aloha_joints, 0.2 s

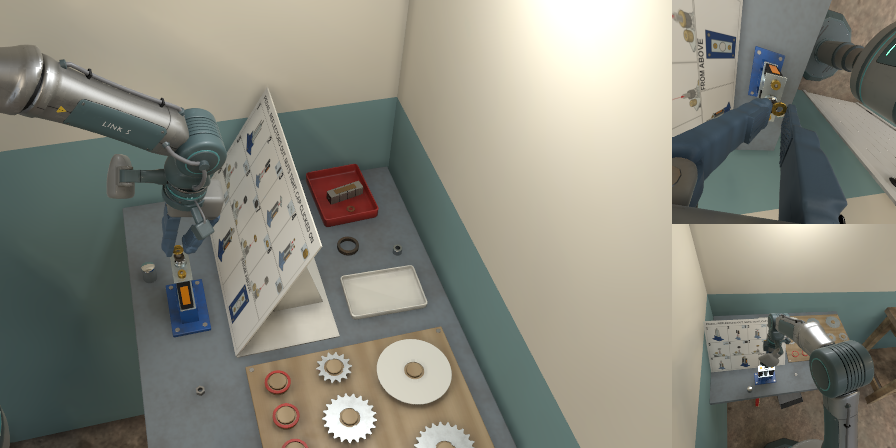R joints -34 30 100 10 63 -85, 425 311 193, -27 1 -96, -89 -39 24, 17. Torso joints 244. Base. Camera 773 -475 1145, -6 68 -73, 99 14 4
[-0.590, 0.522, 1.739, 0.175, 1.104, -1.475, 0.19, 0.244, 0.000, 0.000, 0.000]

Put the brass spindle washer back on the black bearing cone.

[-0.618, 0.545, 1.731, 0.191, 1.088, -1.459, 0.16, 0.244, 0.000, 0.000, 0.000]
